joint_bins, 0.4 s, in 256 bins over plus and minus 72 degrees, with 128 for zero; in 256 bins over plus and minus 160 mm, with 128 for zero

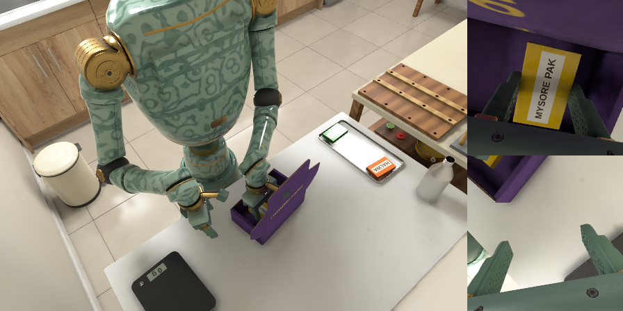R joints 7 20 -15 120 82 -134 14, 360 -192 157, 10 22 -97, 90 -44 0, 80. L joints 22 -5 -48 80 38 -112 94, 388 -17 59, 17 3 -99, 17 -99 -1, 54. Torso joints 417. Base. Camera 801 -361 1001, -54 33 -77, 59 80 -7

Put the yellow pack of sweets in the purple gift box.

128 128 128 128 128 128 128 184 131 129 122 115 124 145 125 120 129 128 128 128
